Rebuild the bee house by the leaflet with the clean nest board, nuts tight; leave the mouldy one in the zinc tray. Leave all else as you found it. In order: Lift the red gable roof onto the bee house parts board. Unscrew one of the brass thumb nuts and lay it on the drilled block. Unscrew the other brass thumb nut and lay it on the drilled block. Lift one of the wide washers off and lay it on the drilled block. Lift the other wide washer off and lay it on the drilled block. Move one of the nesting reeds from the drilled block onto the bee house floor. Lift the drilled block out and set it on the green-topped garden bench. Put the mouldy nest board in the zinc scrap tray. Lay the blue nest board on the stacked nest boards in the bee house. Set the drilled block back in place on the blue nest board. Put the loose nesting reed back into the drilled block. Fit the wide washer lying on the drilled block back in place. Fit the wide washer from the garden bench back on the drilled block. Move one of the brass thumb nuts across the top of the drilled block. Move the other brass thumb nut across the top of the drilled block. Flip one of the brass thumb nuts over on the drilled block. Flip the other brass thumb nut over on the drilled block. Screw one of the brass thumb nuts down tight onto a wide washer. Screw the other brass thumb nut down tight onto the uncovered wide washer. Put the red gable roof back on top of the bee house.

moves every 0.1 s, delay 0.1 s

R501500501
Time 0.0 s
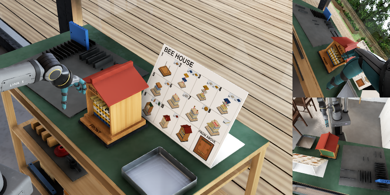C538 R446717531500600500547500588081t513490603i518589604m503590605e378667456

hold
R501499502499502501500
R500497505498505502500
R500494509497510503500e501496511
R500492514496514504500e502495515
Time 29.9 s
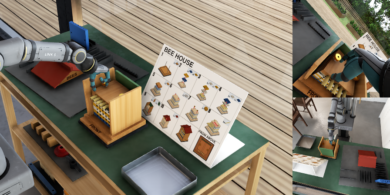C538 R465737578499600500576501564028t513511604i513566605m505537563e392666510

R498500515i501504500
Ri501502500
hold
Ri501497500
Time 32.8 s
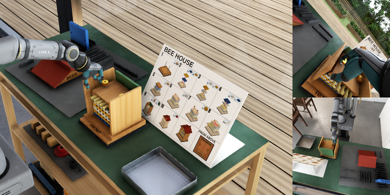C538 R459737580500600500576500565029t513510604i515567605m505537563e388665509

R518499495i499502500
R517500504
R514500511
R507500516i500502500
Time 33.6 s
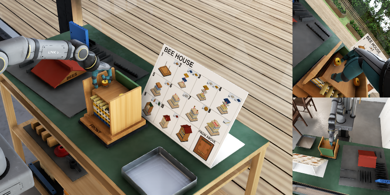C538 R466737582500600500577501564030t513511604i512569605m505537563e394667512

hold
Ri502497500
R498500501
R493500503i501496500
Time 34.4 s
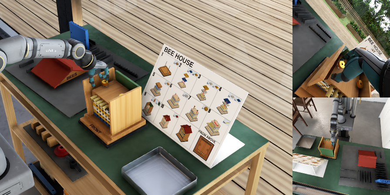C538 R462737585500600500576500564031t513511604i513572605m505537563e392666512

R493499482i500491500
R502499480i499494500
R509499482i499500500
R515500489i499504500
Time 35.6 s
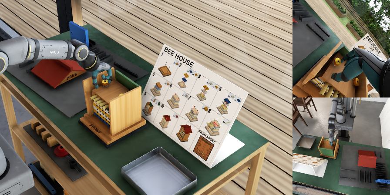C538 R466737582500600500577500564027t513513604i511567605m505537563e394667512

R503502505t500501500i501498500
R504502505t500504500i501494500m500500499
R505501504500502500500t501508499i501490499m500500497
R504501503500515500500t501511498i501488498
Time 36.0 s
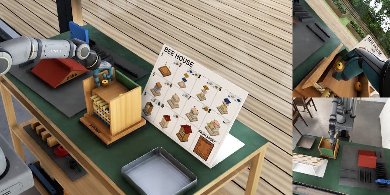C538 R467738585500600500576501564022t513516604i513564605m505537562e396668513

R502500501500531500500t500499500i499500500m500500501
R500500500500547500500t499496501
R501499500499557499500t499495501m500500502
R502499500499559499500
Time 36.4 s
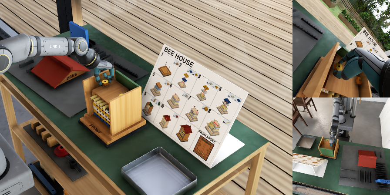C538 R468738586498600500592501539015t513520604i513559605m505537562e395669518

R502499500499554498500t500503500i500498500
R501499499499536498500t500506500i500495500
hold
R500499499500504500500t500501500i500495500
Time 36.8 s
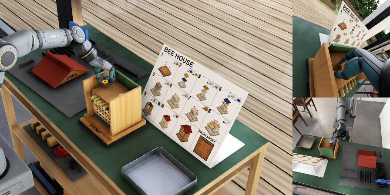C538 R468738586499600500597500477015t513520605i512559605m505537562e395673529

R500500499500497500500t501503499i501498499
R501500500500483500500t501507498i501495499m500500498
R501500500500466500500i501496499m500500497
R501500500501450501500t500505499
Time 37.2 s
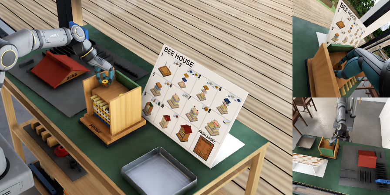C538 R468738586500600499598500478012t513522604i513556605m505537562e395673528

R500500499501441501500t500506499i501495499m500500497
R500500499501438501500t500506499i501494499m500500497
R500499499501440500500t500507498i501493498
R501499499501441500500t499507498i501491497m500500497
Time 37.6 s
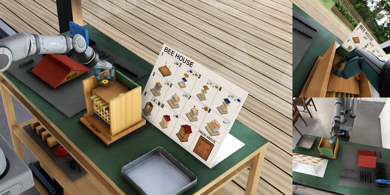C538 R468738586499600499591501542010t514524604i513556605m506537558e395669518

R501499500501440500500t499507498i501489497
R501499500502437501500m500500498e547520476
R501498500502435501500m500500498
R501498500502442501500
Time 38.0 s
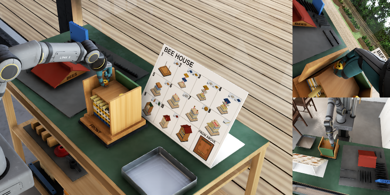C538 R468738586500600498540502591009t513525604i513556605m506537555e405671510

R501497499502462501500m500501498
R500497499
R500496499
R500496499
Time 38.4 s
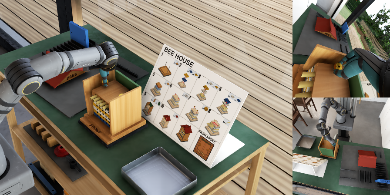C538 R468738586500600499489501599010t513524604i512556605m506538553e418680507

hold
hold
hold
Rt499505499i501494499
R500499499500503500500t500501500i500499500
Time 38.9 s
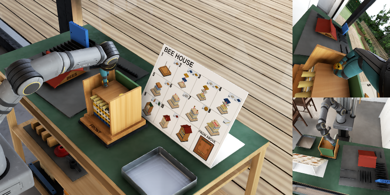C538 R468738586500600500489500599010t513524604i513556605m506538553e418680507

R500499499500516500500t500499500i500501500
R500500500500533500500t500498500i500501500
R500500500499551500500t500498500i500502500
R499501499499561500500t500497500i500502500
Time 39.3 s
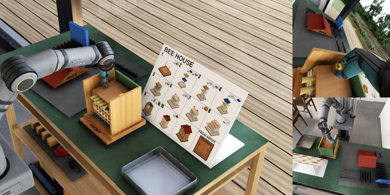C538 R468738586499600500513501599013t513523604i512558605m506538553e414677507

R499501499499563499500
R500500500500561499500
R500499501500559499500t500498500m500499504
R501499501500559499500m500499506
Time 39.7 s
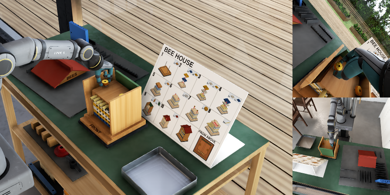C538 R468738585498600499577502564016t513520604i512560605m506538553e398669513

R501499500499561498500m500498506
R502499500498563498500m500500505
R501499500498557498500t500504500i500495500m500500505
R501500500498537498500i500494500
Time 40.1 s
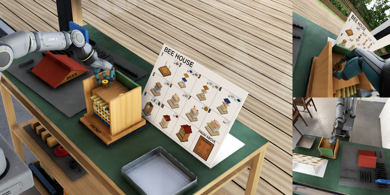C538 R468738586498600501600502496016t513519604i512560605m506536560e394670523

Rt500504500
R500500499t501500500i500498499
R500500499500494500500t501505499i501495498m500500499
R500500499500478500500t501509498i501491497m500500497
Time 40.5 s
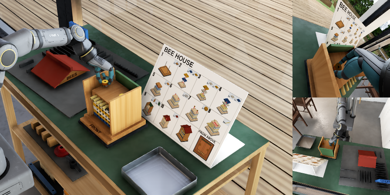C538 R468738586500600500596500474013t512521604i512556605m506536563e395674530

R500500499500461501500t501511497i502489497
R500500499500446501500m500500497
R500500500500440501500t500508498m500500497
R500500500501438500500
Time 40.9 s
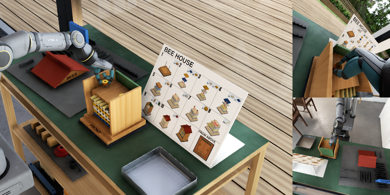C538 R468738586499600499598501521009t514524604i513555605m506536559e394670523

R500500500501440500500m500500497
R500500499501440500500e531506472
R500499500501439501500m500500497
R500499500502437501500
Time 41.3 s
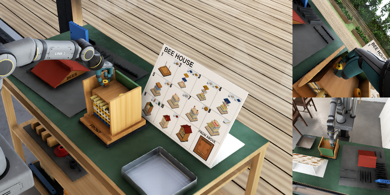C538 R468738586500600498559501581009t514524604i513556605m506537556e399669513

R500499500502435502500
R501498499502448501500t499507498m500501498
R501498499502469501500
R500497499
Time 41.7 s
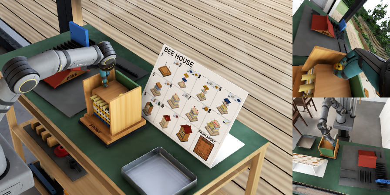C538 R468738586500600499493501600010t513524604i513555605m506537554e415678507

R500497499t500506499i501490498
R500497499t500503500i500494499
Rt500502500i500496499m500500501
Rt501504499m500500502
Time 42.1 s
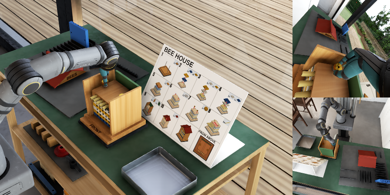C538 R468737586500600500488500599012t512522604i513554605m506537553e418680507

hold
Rm500500502
hold
hold
